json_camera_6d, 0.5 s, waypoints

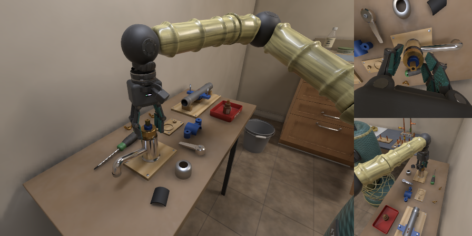R -86 28 514, -1 85 52, -88 24 -41, 56. Camera 1199, 0 -86 -52
{"arm": {"position": [-0.086, 0.028, 0.514], "rotation": [0.475, 0.464, -0.748, -0.880, 0.241, -0.409], "gripper": 0.056}}

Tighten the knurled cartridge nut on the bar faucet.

{"arm": {"position": [-0.087, 0.028, 0.514], "rotation": [0.461, 0.467, -0.754, -0.887, 0.233, -0.398], "gripper": 0.035}}
